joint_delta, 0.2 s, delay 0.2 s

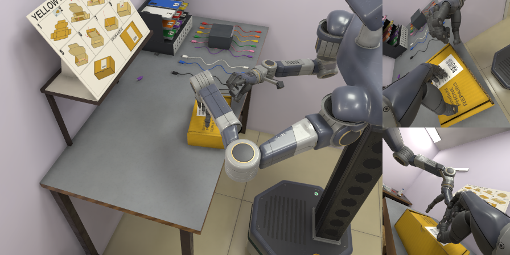R joints 97 37 -116 118 125 -26 -88, 414 -38 126, 49 72 -49, 28 41 87, 24, tips 17 20 107, 17 74 107, 6 44 74, -10 40 66, -22 39 59. L joints 30 85 -83 84 99 -74 -34, 483 48 94, -1 17 -99, -6 98 17, 78, tips 15 -2 124, 21 -92 125, 4 -97 126, -12 -92 121, -28 -94 108. Torso joints 537. Base. Camera 319 954 1005, 17 -67 -73, -97 -23 -2

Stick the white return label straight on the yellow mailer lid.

R302682664464495466666503t500499500i500501500m500500500r500500500l500500500 L555506508542513481492498t500500501i499499500m500505499r500500500l500500500 T502 B500500500
